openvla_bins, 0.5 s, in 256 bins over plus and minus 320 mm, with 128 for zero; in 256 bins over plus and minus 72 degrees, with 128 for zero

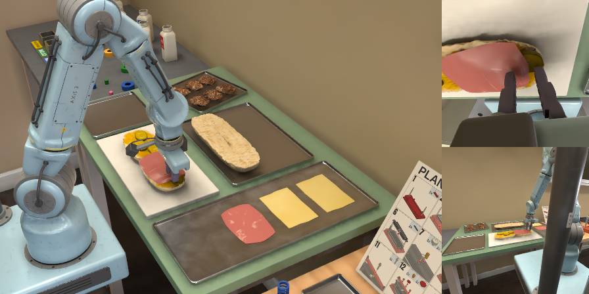R -128 58 1469, -2 76 65, 47 58 -67, 24. Base. Camera 1787, -4 -84 -55

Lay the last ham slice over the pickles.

134 123 118 127 128 128 128 128 128 128
